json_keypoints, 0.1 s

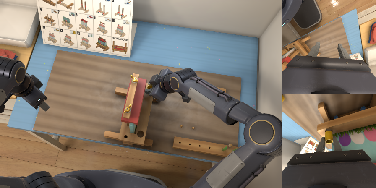R 511 -43 153, 14 50 -85, -96 27 0, 25. L 342 300 309, -1 0 -100, 50 87 0, 60. Base. Camera 110 -91 1166, 34 7 -94, 18 -98 -1
{"right": {"points": [494.4, -102.8, 255.2, 532.4, -48.8, 152.5, 489.5, -36.8, 152.6]}, "left": {"points": [342.5, 300.1, 429.1, 361.4, 334.6, 308.9, 321.9, 265.4, 309.3]}, "base": [0.0, 0.0, 0.000]}

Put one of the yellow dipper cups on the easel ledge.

{"right": {"points": [494.1, -101.9, 244.5, 520.3, -44.7, 141.9, 501.1, -39.3, 141.9]}, "left": {"points": [342.4, 300.2, 429.1, 361.3, 334.8, 308.9, 321.8, 265.6, 309.2]}}
